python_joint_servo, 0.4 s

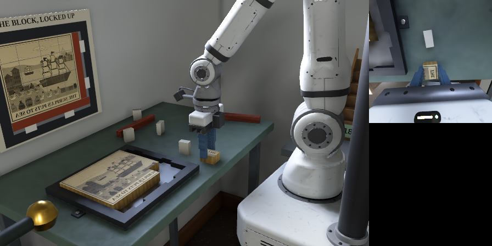R joints -19 -2 146 0 36 11, 319 87 28, 0 0 -100, 14 -99 0, 35. Torso joints 359. Base. Camera -201 803 461, 60 -71 -37, -78 -63 -4
arm.servo_j([-0.328, -0.027, 2.546, -0.005, 0.624, 0.190])
arm.gripper.move(0.035)
torso.move(0.359)
base.move(0.000, 0.000, 0.000)

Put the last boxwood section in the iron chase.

arm.servo_j([-0.336, -0.113, 2.493, -0.004, 0.764, 0.231])
arm.gripper.move(0.026)
